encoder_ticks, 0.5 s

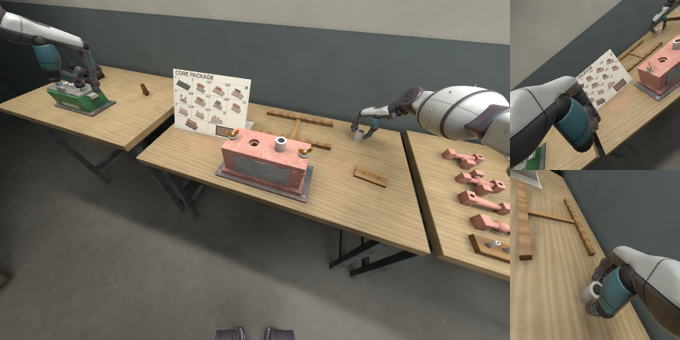R joints 107 49 -102 46 125 -42 -45, 919 -549 53, 0 -1 -100, 90 43 0, 50, tips 21 23 153, 30 93 155, 6 94 155. L joints 143 78 -104 99 103 -64 -9, 702 466 386, 0 -1 -100, -87 50 -1, 0, tips 30 -54 100, 26 -60 154, 8 -55 93. Torso joints 447. Base. Head 0 51. Camera 209 0 617, 63 0 -78, 0 -100 0
3266,2606,887,2568,3470,1573,1541,50,21,23,153,30,93,155,6,94,155,3673,2932,864,3179,3221,1322,1948,0,30,-54,100,26,-60,154,8,-55,93,447,0,0,2048,2048,2629

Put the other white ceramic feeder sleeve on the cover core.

3258,2603,893,2562,3471,1577,1535,32,21,32,153,30,81,155,6,84,155,3673,2931,864,3179,3221,1323,1948,0,30,-54,100,26,-58,153,8,-55,93,447,0,0,2048,2048,2629
